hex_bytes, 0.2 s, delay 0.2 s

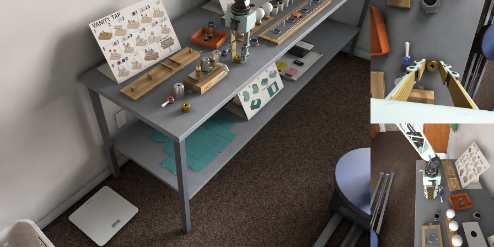R 216 1009 1538, 0 100 0, 75 0 -66, 49. Base. Camera 1842, -3 69 72, 100 5 0

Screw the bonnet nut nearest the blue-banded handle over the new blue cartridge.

800800800800800800D30800800800
